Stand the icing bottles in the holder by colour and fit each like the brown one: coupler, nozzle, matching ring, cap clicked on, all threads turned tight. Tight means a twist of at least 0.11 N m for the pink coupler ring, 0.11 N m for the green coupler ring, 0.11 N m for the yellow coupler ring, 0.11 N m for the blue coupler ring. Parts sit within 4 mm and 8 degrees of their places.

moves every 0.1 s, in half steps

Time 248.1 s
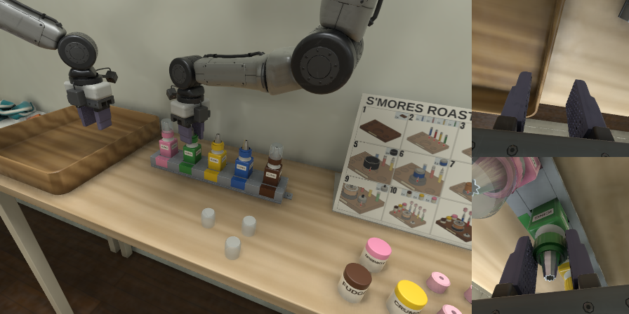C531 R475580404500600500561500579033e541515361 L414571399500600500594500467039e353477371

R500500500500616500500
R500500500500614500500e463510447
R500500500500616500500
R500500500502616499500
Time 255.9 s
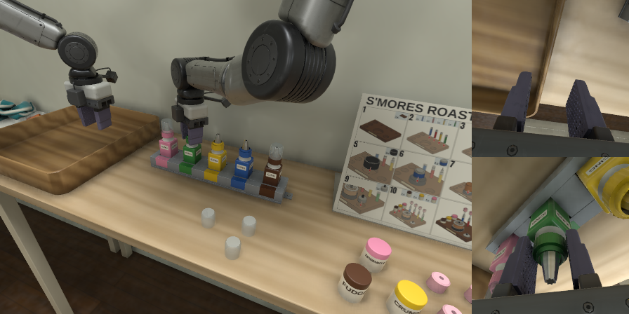C531 R475581404500600500554500416033e520516339 L414571399500600500594500467039e353477371

R500500500500516500505
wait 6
R500500500500500500510
R500500500500500500509
hold
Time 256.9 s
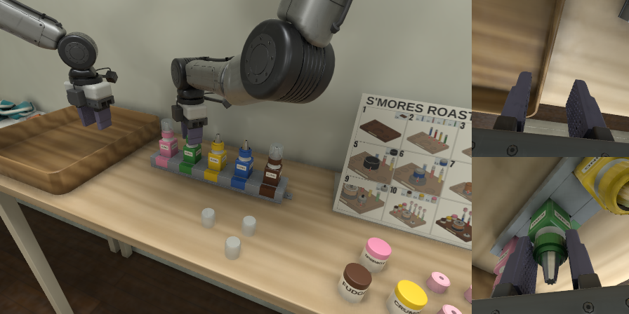C531 R475581404500600500551500414033e520516338 L414571399500600500594500467039e353477371

hold
hold
hold
R500488500 L508502493500500500504
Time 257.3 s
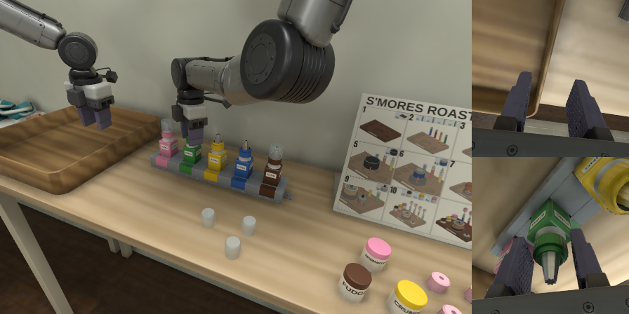C531 R475581404500600500551500414042e520516338 L414571399500600500594500467039e353477371

R500468500 L523506481
R505444496 L543512466
R515422488500496500500 L564516452
R538420476500492500500e536506464 L577520442
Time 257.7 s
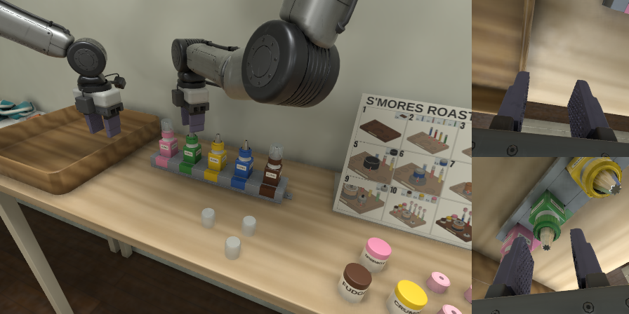C531 R477568403499600500553501415042e520516335 L423574392500600500594500467043e358483366

R568440459500486500500e565510454 L583522435
R591468445499480498500 L585522434
R601490437499478498500 L586522432
R601504437500478500500 L587522434
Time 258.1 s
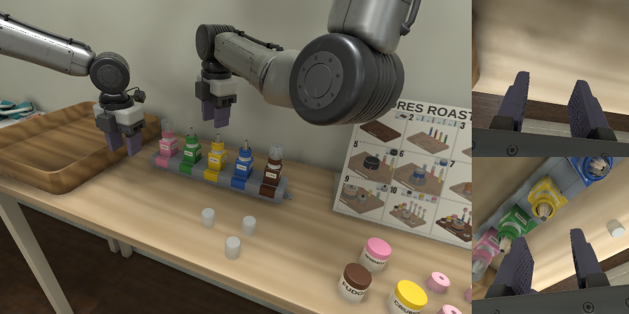C531 R494562392500600500564500423042e535517324 L441578378500600500594500467043e370494355

R603512437500480500500e604488439 L587524434
R601514437500480500500 L585524434
R601512437499480498500 L585522434e573532460
R601512437499478498500 L585522434e574528464
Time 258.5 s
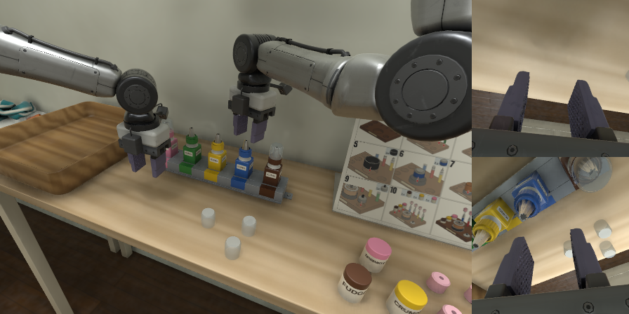C531 R515565379500600500574500433042e556514311 L458583365500600500594500467043e385501345

R602512439500478500500 L585522434e579524464
R601514437500480500500 L587522434e580520462
R599514438500480500500 L586522432e581518464
R599512438500478500500 L585522434e582514467
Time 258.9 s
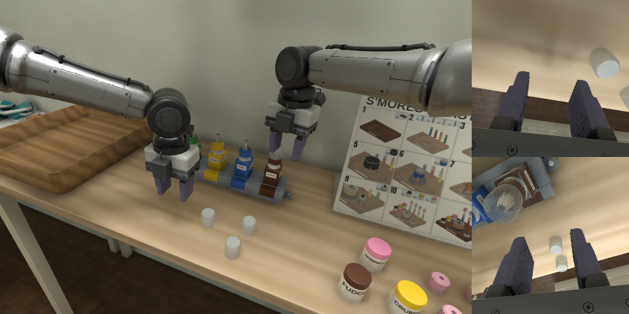C531 R535567366500600501583500445042e577504301 L476588351500600500594500467043e402506337

R600512440500478500500 L585522434e585510471
R599512438498480501500 L585522434e586508474
R599512438498480501500 L585522434e588506478
R596510441500480500500 L582520438e587502482
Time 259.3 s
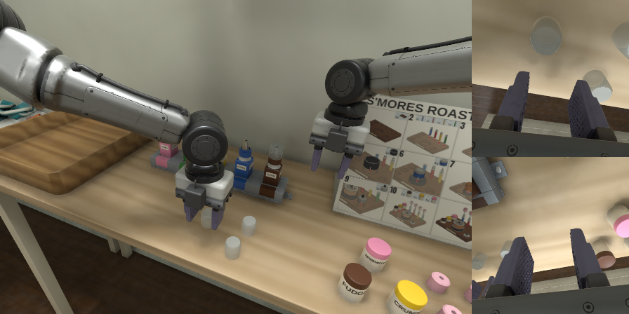C531 R556570354500600500591500458042e596489295 L493592338500600501594500467043e419507332

R589510444500482500500 L576518444e583498488
R572510456500486500500 L560514452e569496493
R551506470500490500500 L541510467e549498496
R526504485500494500500 L522506484
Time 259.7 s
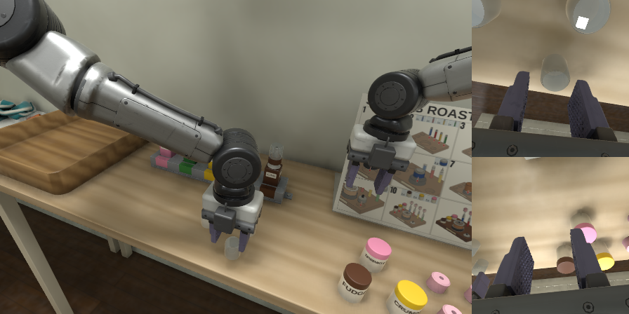C531 R569571346500600500594500467042e607476293 L505595329500600501594500467043e434507330

R510502492 L506504494
hold
hold
L500500500
L501502504
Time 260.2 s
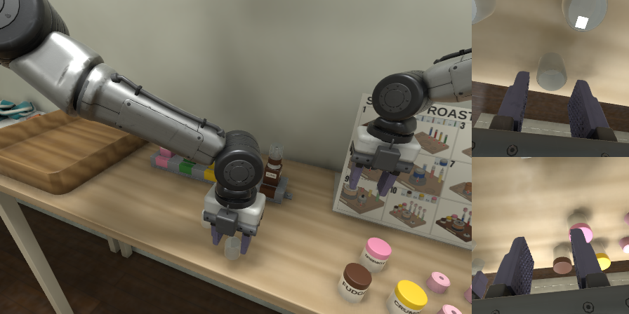C531 R570571345500600500594500467042e608475293 L505595329500600500594500467043e435507330

L503506509e503508516
L504512511e506512523
L501520508e509512526
L500522500498498501500e511510519
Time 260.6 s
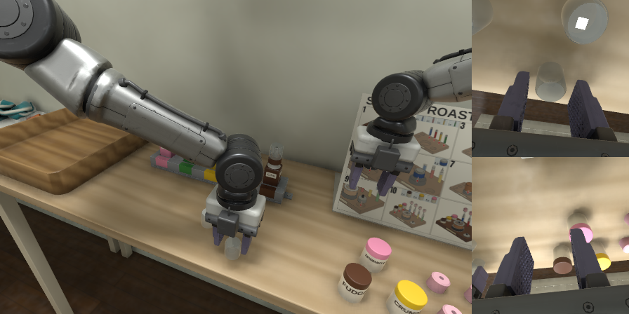C531 R570571345500600500594500467042e607475293 L506598330500600500594500467043e436509334

L500520500
L500512500
L500506500
hold
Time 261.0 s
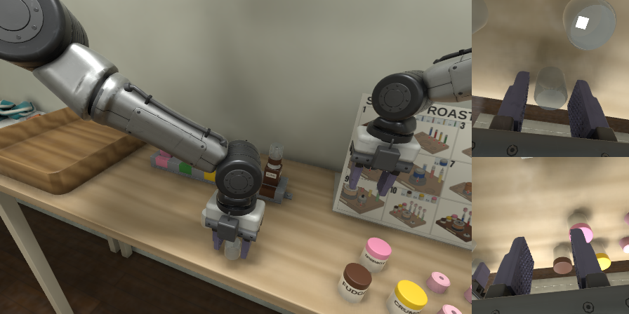C531 R570571345500600500594500467042e608475293 L506601330500600500595500468043e438509336

hold
hold
L500500500500500500486
hold
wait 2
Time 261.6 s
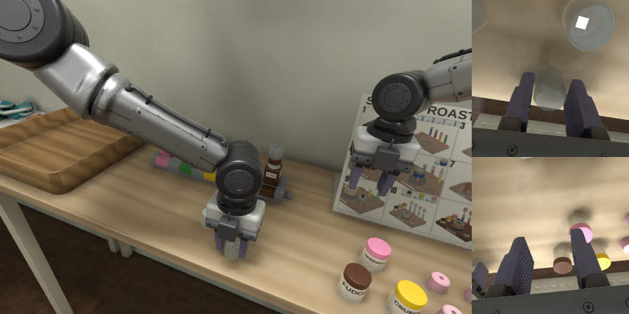C531 R570571345500600500594500467042e608475293 L506601330500600500595500468032e438509336

hold
hold
L499490503
L499474509
L494460525
